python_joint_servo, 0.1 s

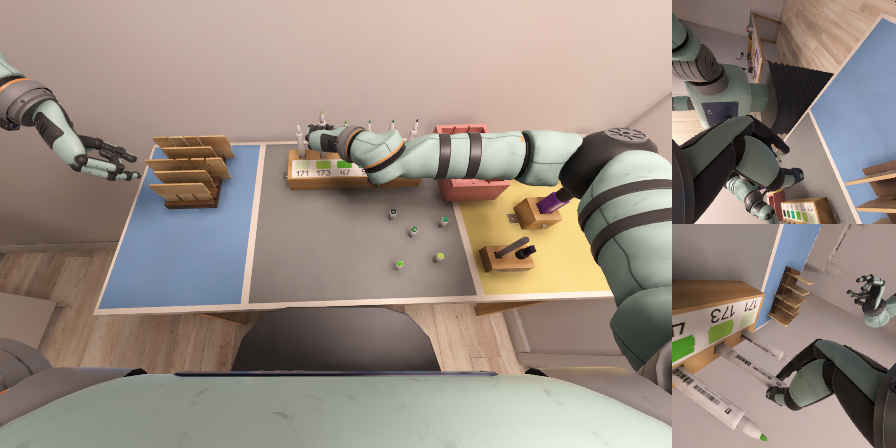R joints 72 41 -79 107 8 -43 17, 552 32 144, 93 8 -37, -10 100 -3, 4, tips 14 27 104, 13 49 105, 6 38 55. L joints 108 92 -122 93 -54 101 -17, 400 352 205, 25 -50 -83, 89 46 -1, 15, tips 13 -20 104, 12 -59 105, 6 -36 62. Torso joints 248. Base. Head 0 57. Camera 123 2 552, 43 0 -90, 0 -100 0
right.servo_j([1.249, 0.708, -1.385, 1.859, 0.138, -0.752, 0.292])
right.gripper.move(0.004)
right.move_thumb(0.014, 0.027, 0.104)
right.move_index(0.013, 0.049, 0.105)
right.move_middle(0.006, 0.038, 0.055)
left.servo_j([1.891, 1.602, -2.133, 1.616, -0.944, 1.760, -0.303])
left.gripper.move(0.015)
left.move_thumb(0.013, -0.020, 0.104)
left.move_index(0.012, -0.059, 0.105)
left.move_middle(0.006, -0.036, 0.062)
torso.move(0.248)
base.move(0.000, 0.000, 0.000)
head.move(0.000, 0.999)

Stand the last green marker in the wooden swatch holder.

right.servo_j([1.222, 0.690, -1.401, 1.827, 0.070, -0.733, 0.321])
right.gripper.move(0.000)
right.move_thumb(0.014, 0.033, 0.103)
right.move_index(0.014, 0.043, 0.103)
left.servo_j([1.894, 1.604, -2.132, 1.617, -0.945, 1.762, -0.302])
left.gripper.move(0.014)
left.move_thumb(0.013, -0.021, 0.104)
left.move_middle(0.005, -0.036, 0.062)
